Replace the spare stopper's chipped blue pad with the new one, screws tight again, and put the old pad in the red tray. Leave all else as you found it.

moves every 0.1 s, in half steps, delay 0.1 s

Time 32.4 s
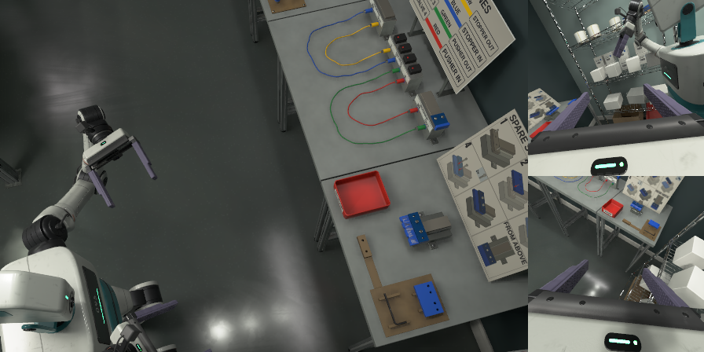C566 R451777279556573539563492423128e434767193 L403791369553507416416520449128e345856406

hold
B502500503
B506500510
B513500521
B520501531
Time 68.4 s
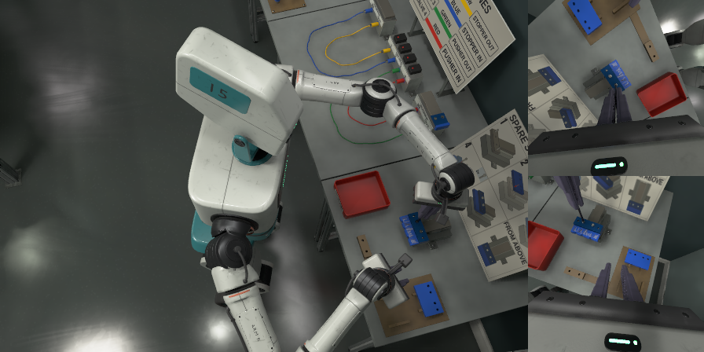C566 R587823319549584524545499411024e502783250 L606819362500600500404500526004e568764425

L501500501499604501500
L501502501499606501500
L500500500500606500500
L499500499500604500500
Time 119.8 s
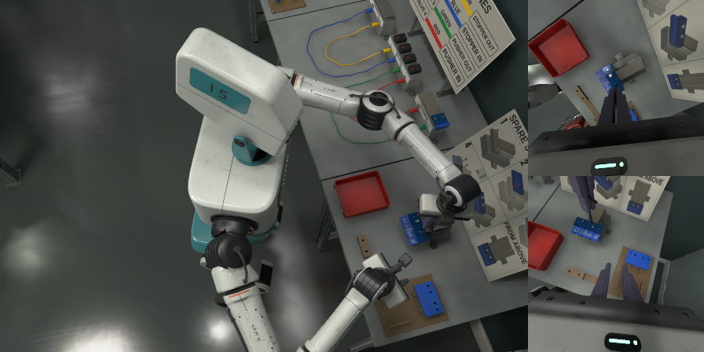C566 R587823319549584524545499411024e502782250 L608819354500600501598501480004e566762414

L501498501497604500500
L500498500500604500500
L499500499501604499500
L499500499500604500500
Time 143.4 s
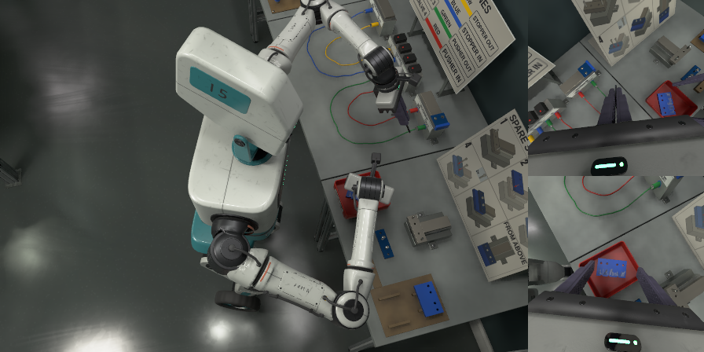C566 R572833387519591538591499458100e542782289 L598808432545588483466500406004e531766506

R539476406500546500500e473478442
R539480404500546500500
R539482404499546501500
R541486405499544501500
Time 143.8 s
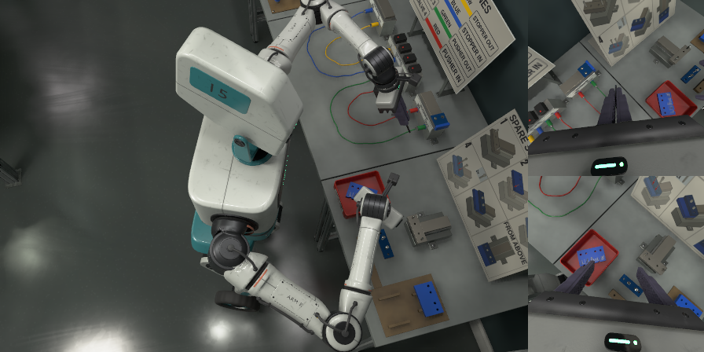C566 R580827367530591530571500430100e536777277 L598808432545588483466500406004e531765506

R542492406499538499500
R545502406499528499500
R546512408500522500500
R546516411500518500500
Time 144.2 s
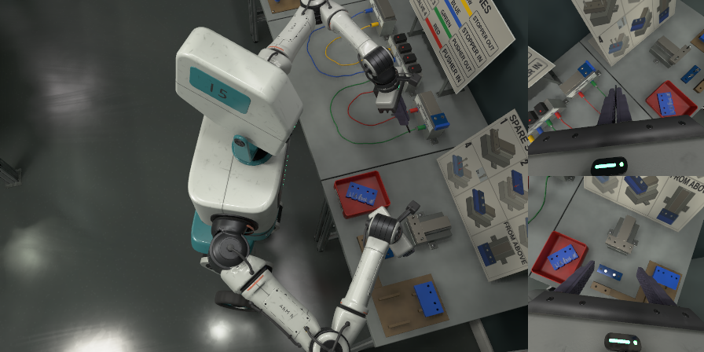C566 R590825346537591520548500413100e528776267 L598808432545588483466500406004e531765506

R548518412497516500500
R548520412499516499500
R548520412500514500500
R548522415500514500500
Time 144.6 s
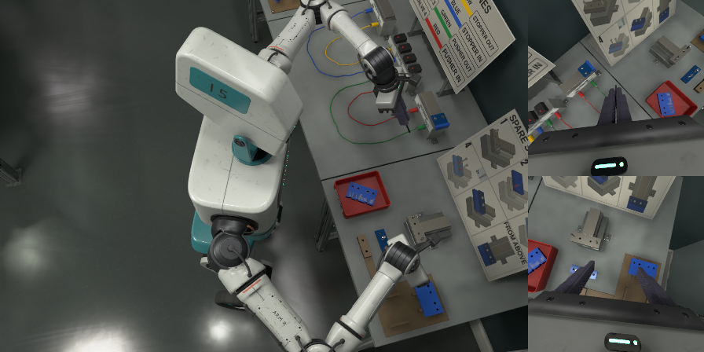C566 R600829326539591515536500407100e522777262 L598808432545588483466500406004e531765506

R545526421499514499500
R536536443499510499500
R528544469499506499500
R518542490
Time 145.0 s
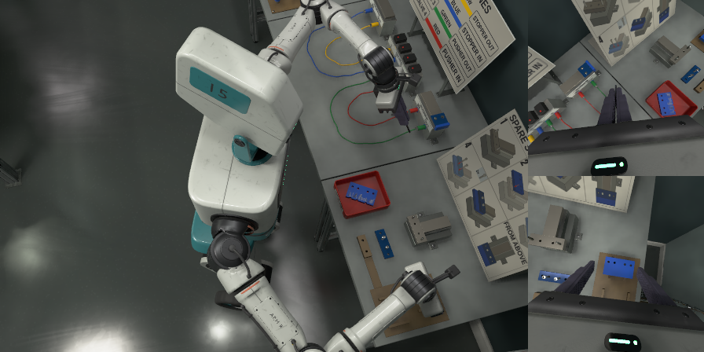C566 R610835309540591511527500404100e520779260 L598808432545588483466500406004e531765506

R510530499
R504516501
R501508501
hold
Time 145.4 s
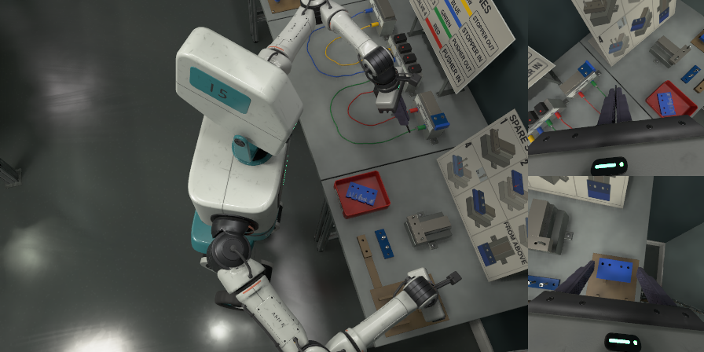C566 R612842308540591510526499404100e521781262 L598808432545588483466500406004e531765506

hold
hold
R500514500500502500507e499498499
R500530500503502500500
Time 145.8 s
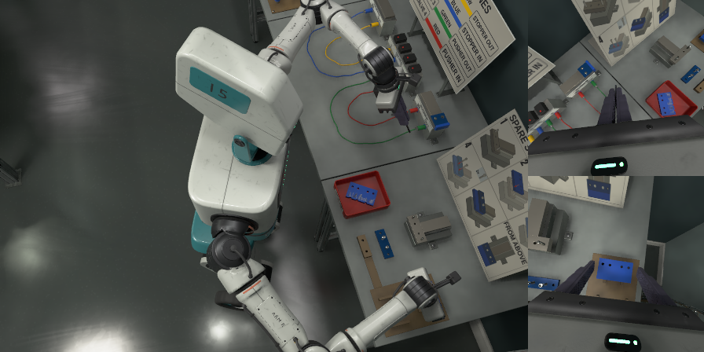C566 R613843308541591510526499403100e521782262 L598808432545588483466500406004e531765506

R500532500
R497530500
R499522501
R500516500
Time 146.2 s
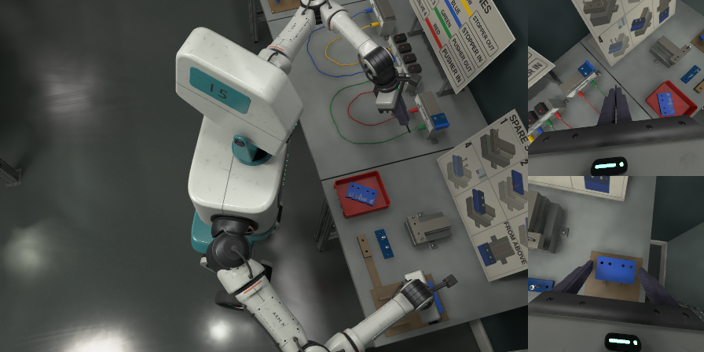C566 R612850308541591511526500403107e520783262 L598808432545588483466500406004e531765506

hold
R500502500
hold
hold
R500500500500502500460
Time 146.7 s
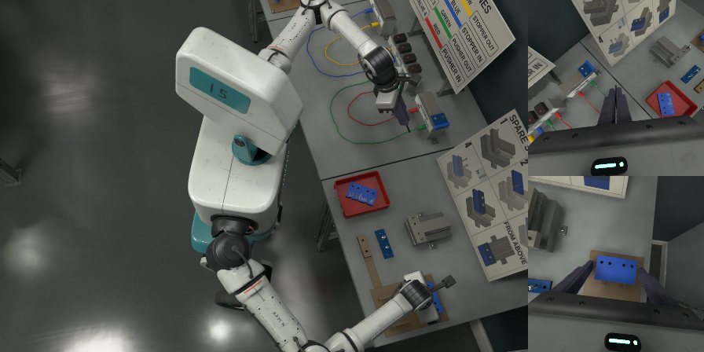C566 R612851308541591511526500403107e520784262 L598808432545588483466500406004e531765506

R500500500500502500460
R500500500500500500460
hold
R500500500500500500460
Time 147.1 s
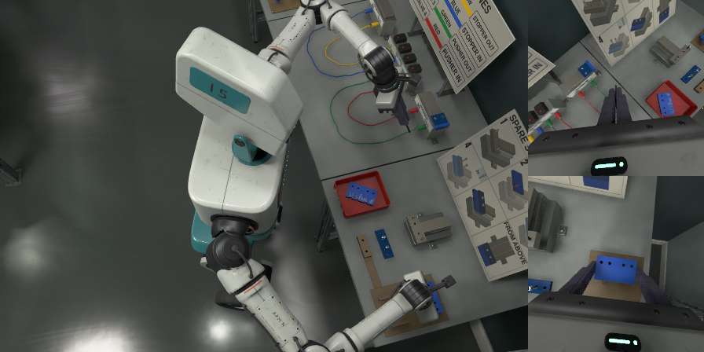C566 R612851308541591511525500403092e520784262 L598808432545588483466500406004e531765506

R500500500500500500490
R500494500500500500490
R500468500500500500490
R500438503
R497418517
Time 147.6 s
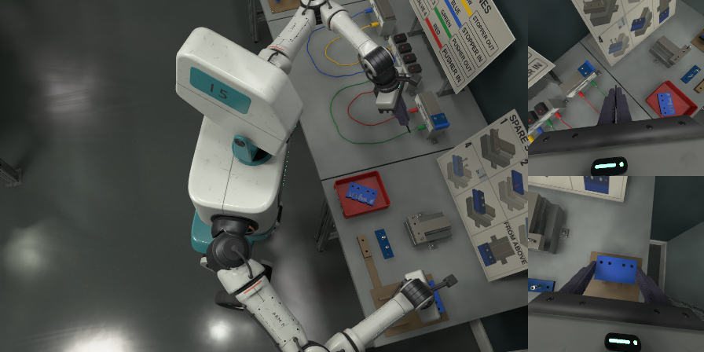C566 R612846308541591511525500403091e520783262 L598808432545588483466500406004e531766506

R495416537
R489440568
R484468593
R482484603
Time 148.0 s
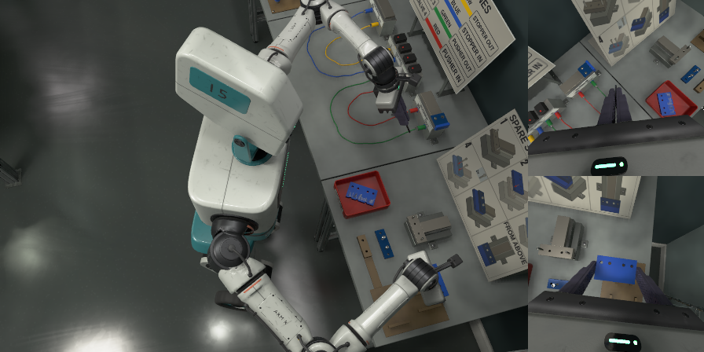C566 R611831319541591511525500403091e524778263 L598808432545588483466500406004e531765506

R484488605500498500500
R484492605
R484494602e543494556
R486506588
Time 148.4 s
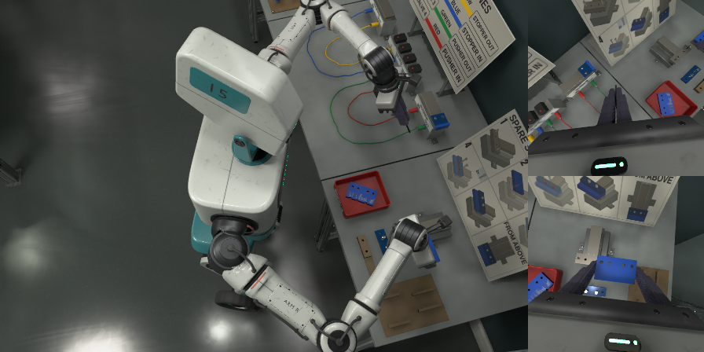C566 R607829342541591511525500403091e534778274 L598808432545588483466500406004e531765506

R489518571
R492526548
R496524527
R499514513
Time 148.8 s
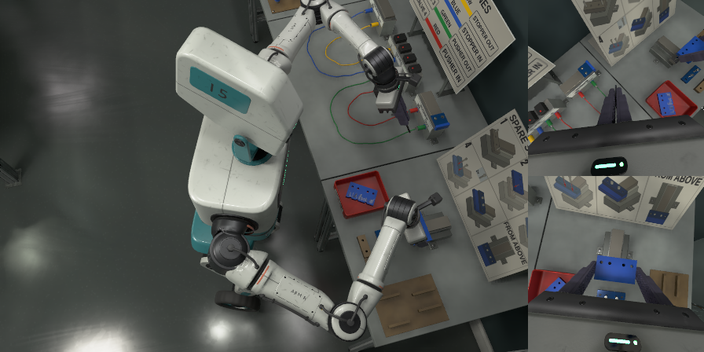C566 R605833356541591511526500403091e540779284 L598808432545588483466500406004e531765506

R499504504
R499500501
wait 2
R500502500
R499506499
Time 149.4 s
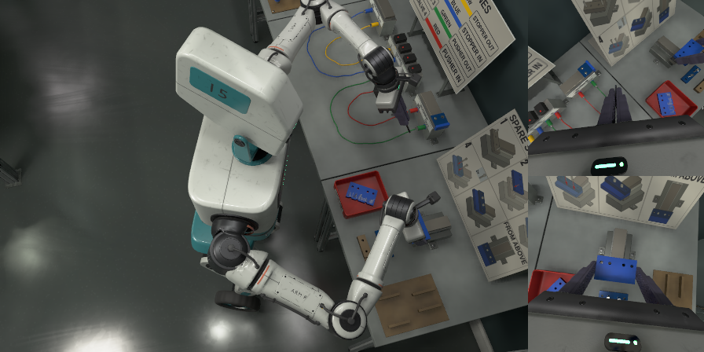C566 R604834357541591511526500403091e540780285 L598808432545588483466500406004e531765506

R499510499
R500510500
R500510500
R500510500
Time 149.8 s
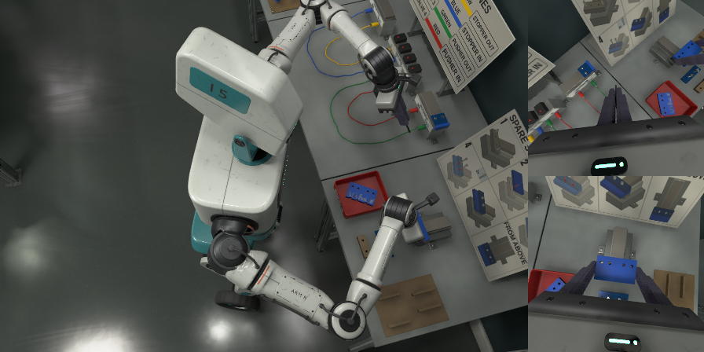C566 R604836357541591511526500403091e540781285 L598808432545588483466500406004e531766506

R500510500
R500510500
R500510500
R500508500
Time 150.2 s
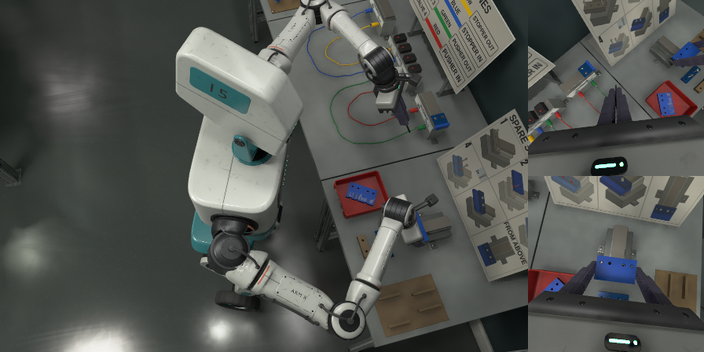C566 R604838357541591511526500403091e539782285 L598808432545588483466500406004e531765506

R500506500
hold
hold
R500500500500500500517
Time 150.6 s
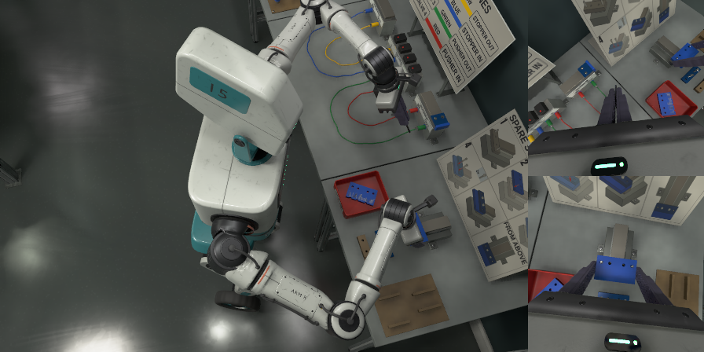C566 R604840357541591511526500403091e539782285 L598808432545588483466500406004e531765506

hold
hold
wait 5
R497496500
R490478499500500503500
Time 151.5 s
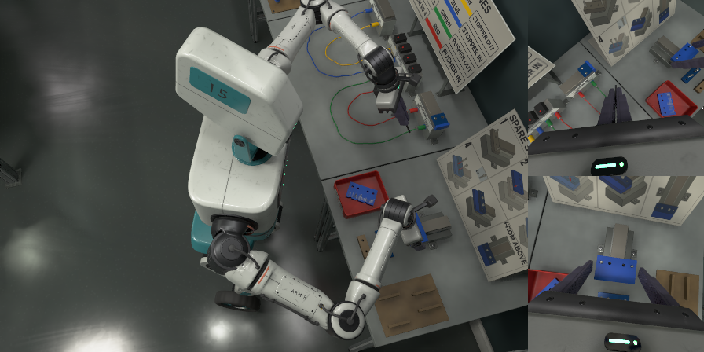C566 R604840357541591511526500403108e539782285 L598808432545588483466500406004e531766506

R479460493497500509500
R452468480492500528500
R425486471488500547500
R421512472486500551500
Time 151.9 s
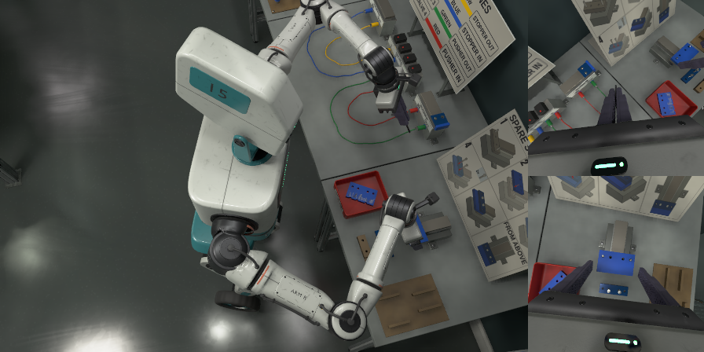C566 R599834355531595509525500403108e540778285 L598808432545588483466500406004e531765506

R433536476486500545500
R460550486492500528500
R486554494
R497544497
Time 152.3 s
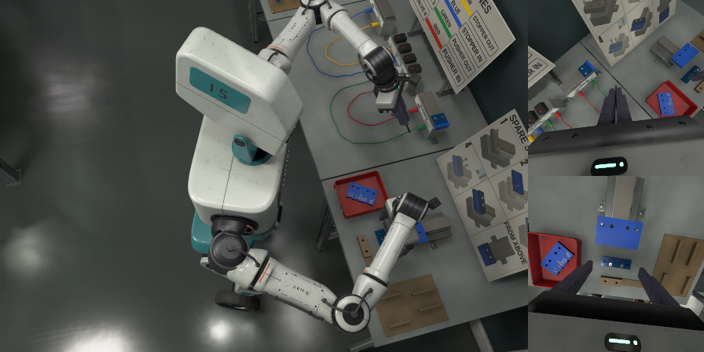C566 R585840350501600500526500403108e542779288 L598808432545588483466500406004e531766506

R499530499
R500516500
R500508500
hold
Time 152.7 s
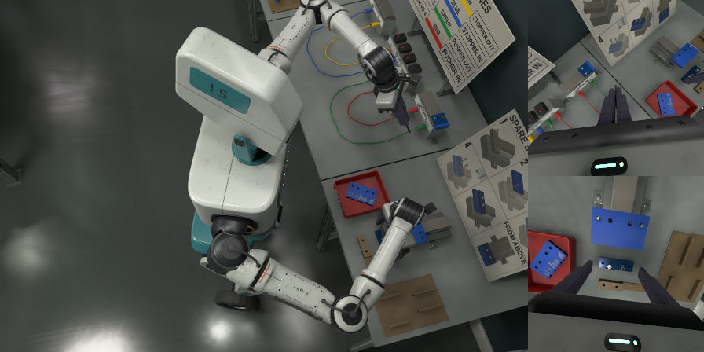C566 R584847350500600500525500403108e541782288 L598808432545588483466500406004e531765506

hold
hold
R503512500
R503526500499498501500
R500530500
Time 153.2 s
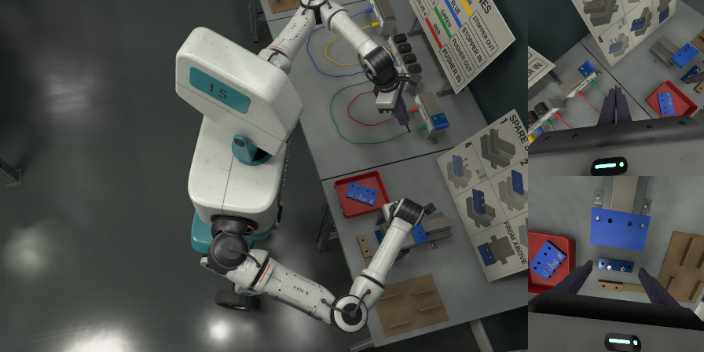C566 R585848350500600500525500403108e541783289 L598808432545588483466500406004e531765506

R500526500500500500500
R500520500
R500514500
hold
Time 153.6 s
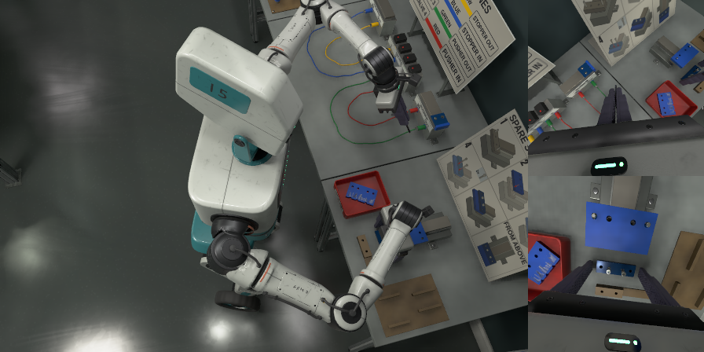C566 R585854350500600500526500403108e541785289 L598808432545588483466500406004e531765506

R500502500
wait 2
R500500500500500500460
R500500500500500500460
R500500500500500500460
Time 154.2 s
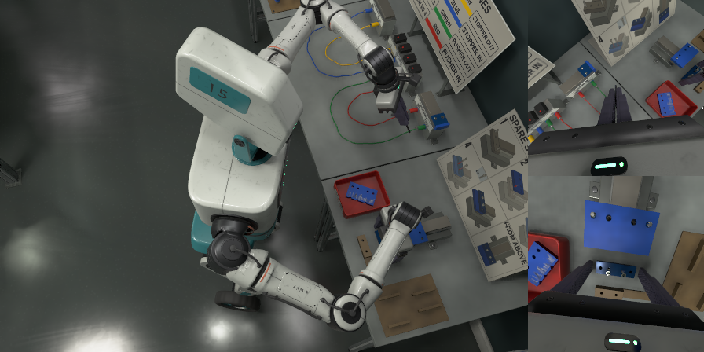C566 R585855350500600500526500403108e541786289 L598808432545588483466500406004e531765506

hold
R500500500500500500460
R500500500500500500490
R500492500500500500490
R500476500500500500490
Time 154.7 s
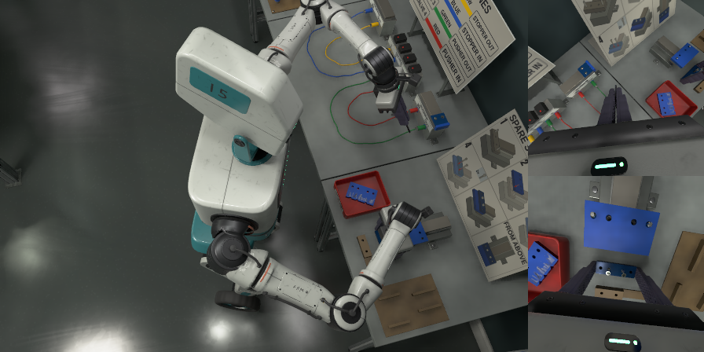C566 R585855350500600500526500403091e541786289 L598808432545588483466500406004e531765506

R500460500
R500446500
R500432500
R500420500
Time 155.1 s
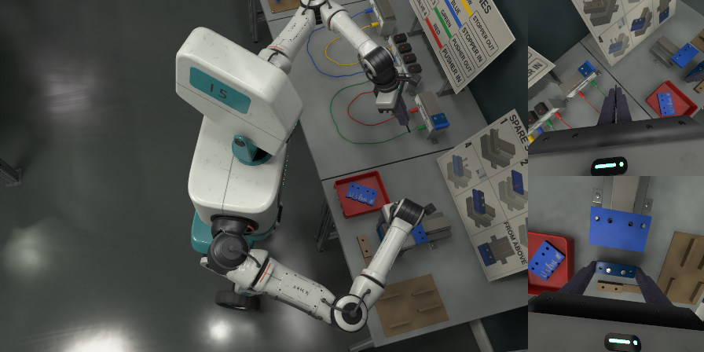C566 R585847350500600500526500403091e541782289 L598808432545588483466500406004e531766506

R513422504
R537432514
R560454522
R577480528
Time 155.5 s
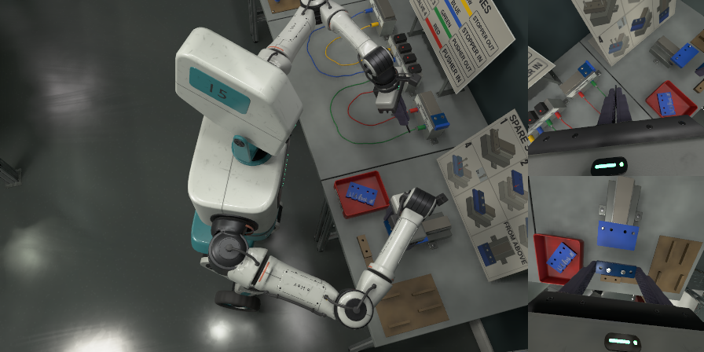C566 R588830351500600500526500403091e544773292 L598808432545588483466500406004e531765506

R577498528
R567506524
R547514515
R524522507
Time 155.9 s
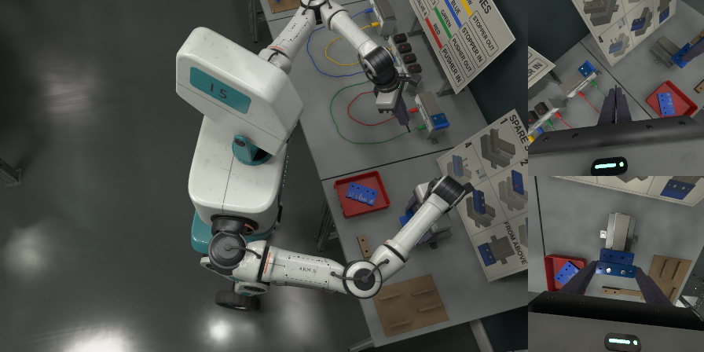C566 R604828357498600500526500403091e549769308 L598808432545588484466500406004e531765506

R507522501
R501512499
hold
R500502500
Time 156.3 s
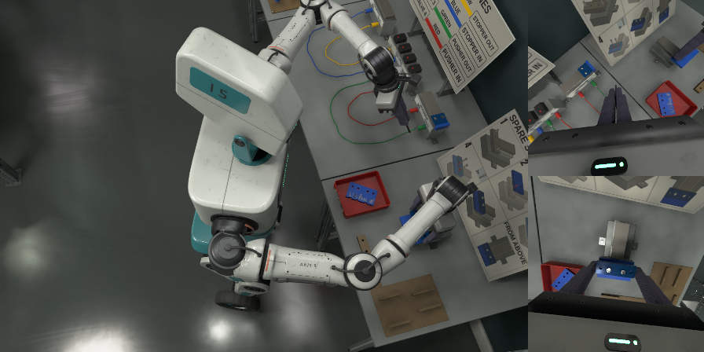C566 R607832358500600500526500403091e549770311 L598808432545588483466500406004e531765506

hold
R500500500
hold
R500502500
R500506500
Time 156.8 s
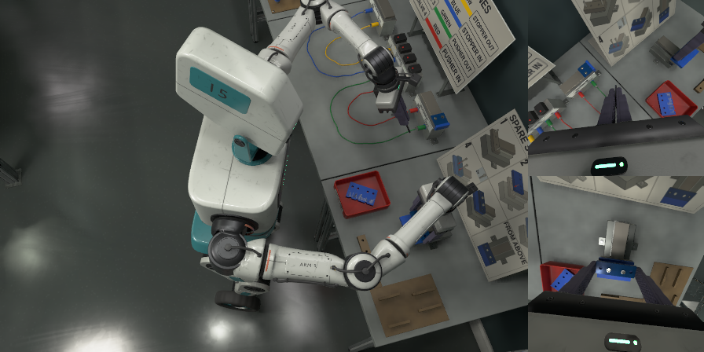C566 R607832358500600500526500403091e549771311 L598808432545588483466500406004e531766506

R500508500
R500508500
R501508501
R504508501
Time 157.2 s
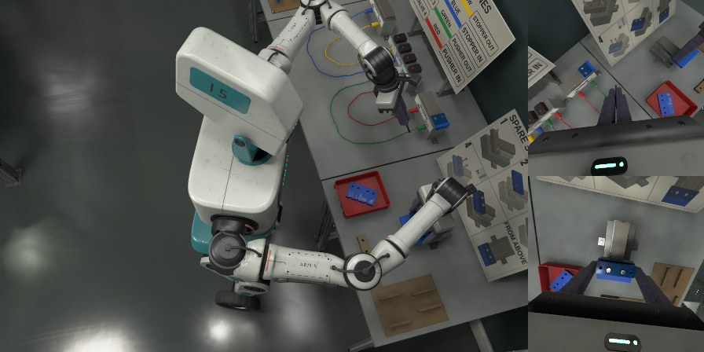C566 R607834358500600500526500403091e549771311 L598808432545588483466500406004e531765506

R506506500
R501502496
R497500494
R494498494
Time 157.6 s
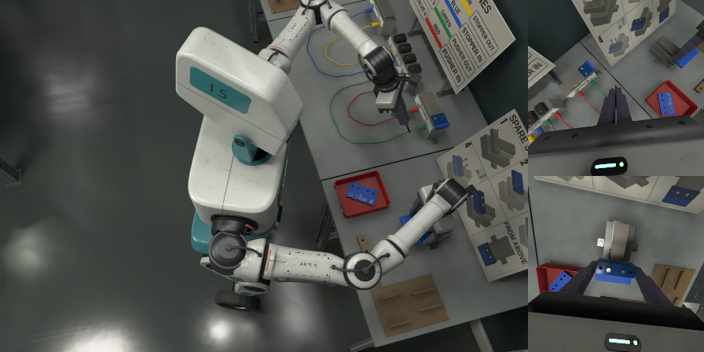C566 R608835358500600500526500403091e549772311 L598808432545588483466500406004e531765506

R493498499501502501500
R493500504
R496500507500500500500
R499500507
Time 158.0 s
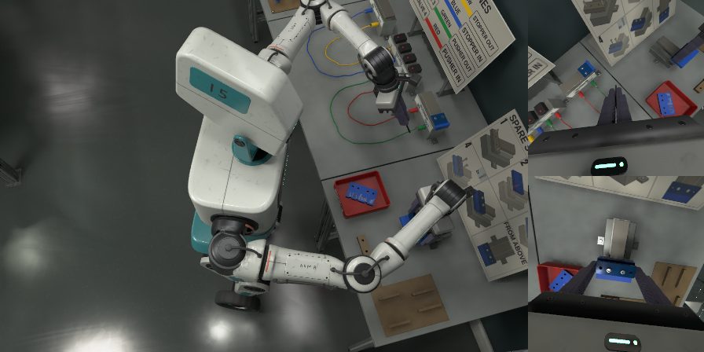C566 R606835358499600500525500403091e549772309 L598808432545588483466500406004e531765506

R501500507
R506500506
R507498501
R503498494
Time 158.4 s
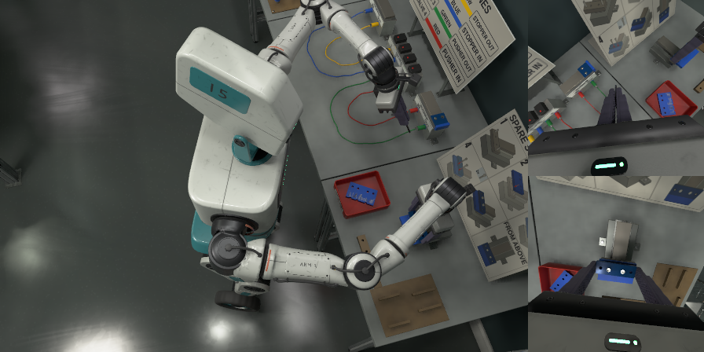C566 R607835359499600500526500403091e549772311 L598808432545588483466500406004e531765506

hold
R499502496
R499504499
R500506500
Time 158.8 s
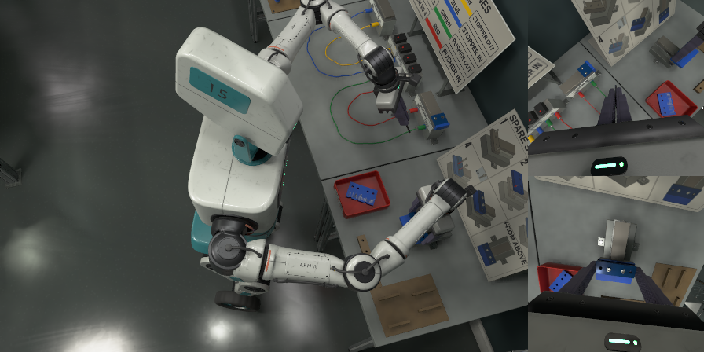C566 R607835358500600500526500403091e549772310 L598808432545588483466500406004e531765506

R500506500
R499508501
R499506501
hold
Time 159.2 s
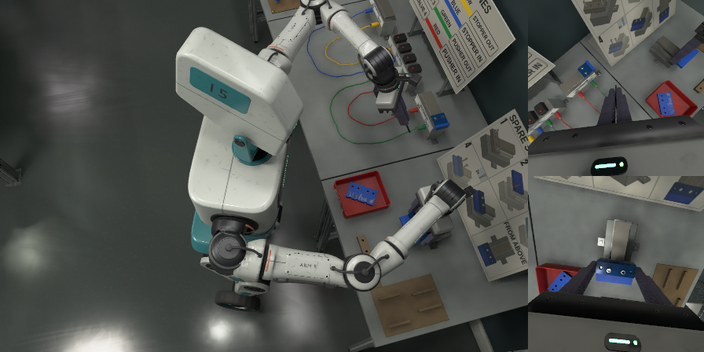C566 R607837358500600500525500403091e549773310 L598808432545588483466500406004e531765506

hold
hold
R500500500500500500517
hold
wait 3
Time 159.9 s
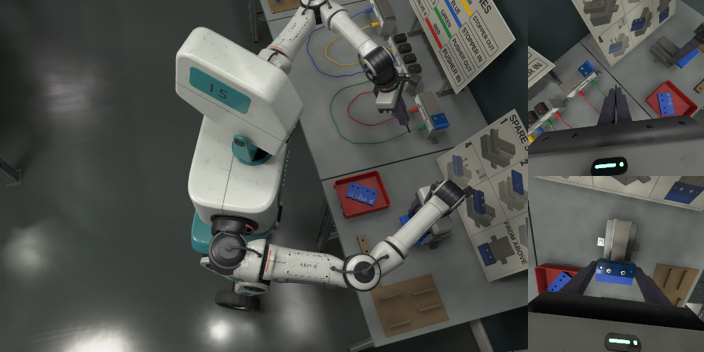C566 R607837358500600500525500403101e549773310 L598808432545588483466500406004e531765506

hold
R500492500
R500478500
R499468496501500499500
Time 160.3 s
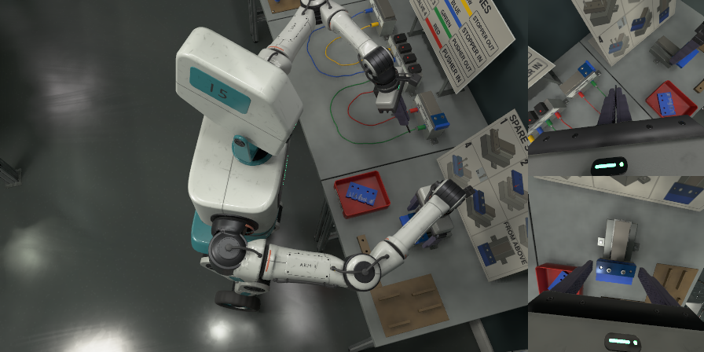C566 R607836358500600500526500403108e549773310 L598808432545588483466500406004e531766506

R496462490501498496500
R490462479503496491500 L501500484501500504500
R484470465506496489500 L504500462501498510500
R481478456507494484500 L507500436499482516500
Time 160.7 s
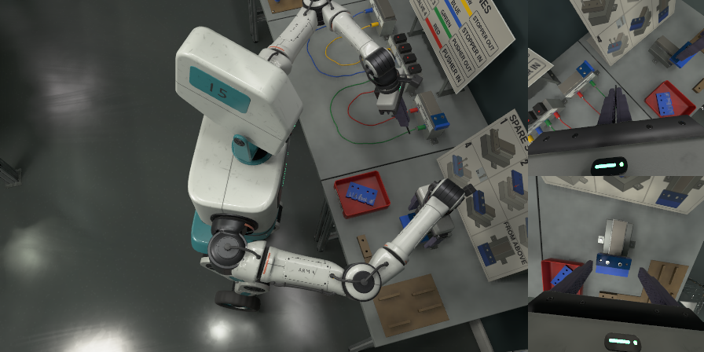C566 R605828355505600502527500404108e548770304 L598808430543589484466499406004e532766505

R479484453508492483500 L509500422490460521500e589492427
R476486453508492483500 L508500415485442524500e587488418
R476488453506494483500 L509498414483432526500
R477490452506494483500 L509498414485428527500
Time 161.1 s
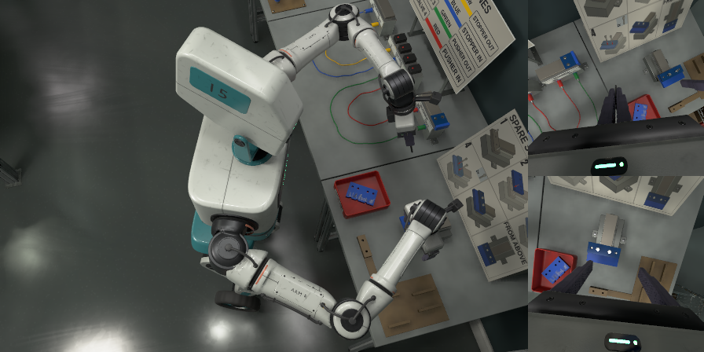C566 R600824344519598508533502406108e541771284 L600808412532594489501488401004e551764490

R477494452508492483500 L509498417486428526500
R477498452508492483500 L508500415489426523500
R476498453508494483500 L508498412493424521500
R477500455507494482500 L507498414494424520500
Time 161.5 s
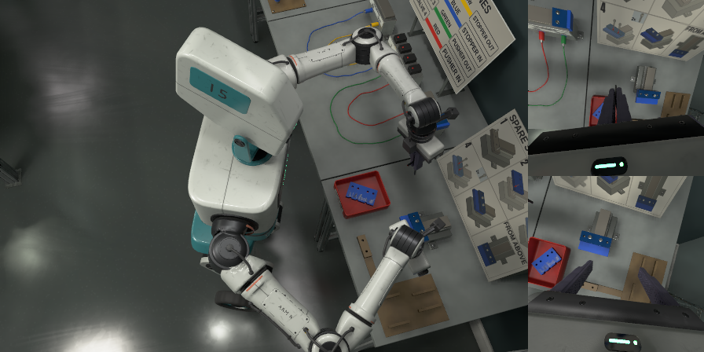C566 R595823334532594515538502408108e529774268 L602808393517598494557486419004e564763467

R479502456506492483500 L508500415497424520500e521470397
R481502462506492486500 L511506418499426518500e511468401
R484502468506494486500 L512514419500426514500
R486504472506496489500 L510528431500436508500
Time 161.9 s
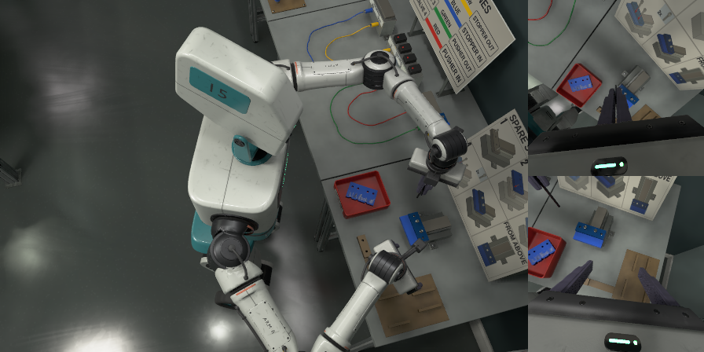C566 R590823324543588521543500410108e514776256 L604808374503600499593497464004e569758443

R489502477504496490500 L508536446500454503500
R490502482504498493500 L507538462500474500500
R493500487 L504530476499490499500
R496502490500500500500 L503518486
